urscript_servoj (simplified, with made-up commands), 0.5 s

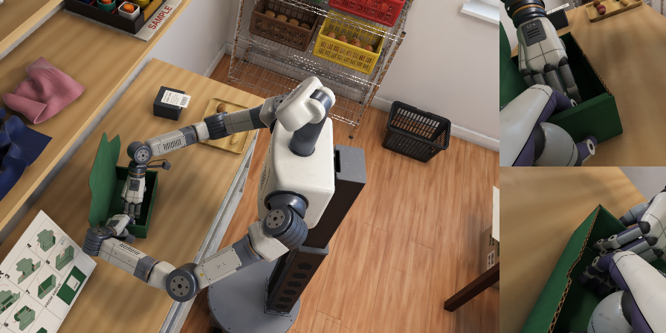R joints 43 18 -51 73 72 -70 -57, 545 -23 867, 1 1 -100, 0 100 1, 63, tips 15 8 124, 21 87 125, 4 87 125, -13 87 121, -27 89 109. L joints 47 21 -48 56 93 -83 -66, 541 96 877, -32 -14 -94, -4 99 -13, 4, tips 19 -40 121, 21 -59 125, 4 -59 124, -12 -59 121, -27 -62 109. Torso joints 795. Base. Camera 275 860 2366, -7 -61 -79, -98 -9 15
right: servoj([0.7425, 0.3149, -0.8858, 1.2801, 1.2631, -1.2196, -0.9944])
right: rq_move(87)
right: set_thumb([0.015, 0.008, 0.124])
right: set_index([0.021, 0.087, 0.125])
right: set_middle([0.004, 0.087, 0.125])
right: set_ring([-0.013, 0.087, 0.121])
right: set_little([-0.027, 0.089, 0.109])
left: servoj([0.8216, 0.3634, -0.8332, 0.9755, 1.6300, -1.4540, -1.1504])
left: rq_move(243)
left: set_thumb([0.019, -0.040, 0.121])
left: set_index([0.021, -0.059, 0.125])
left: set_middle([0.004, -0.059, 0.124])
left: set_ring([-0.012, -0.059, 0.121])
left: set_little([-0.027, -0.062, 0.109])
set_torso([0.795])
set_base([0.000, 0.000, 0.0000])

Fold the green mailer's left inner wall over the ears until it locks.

right: servoj([0.7836, 0.3358, -0.8711, 1.3560, 1.2731, -1.2840, -0.9198])
right: rq_move(75)
right: set_thumb([0.015, 0.006, 0.125])
right: set_middle([0.004, 0.090, 0.126])
left: servoj([0.8603, 0.4578, -0.8824, 1.2571, 1.5422, -1.3834, -1.0013])
left: rq_move(177)
left: set_thumb([0.018, -0.022, 0.123])
left: set_index([0.021, -0.074, 0.125])
left: set_middle([0.004, -0.074, 0.125])
left: set_ring([-0.012, -0.073, 0.121])
left: set_little([-0.027, -0.077, 0.109])
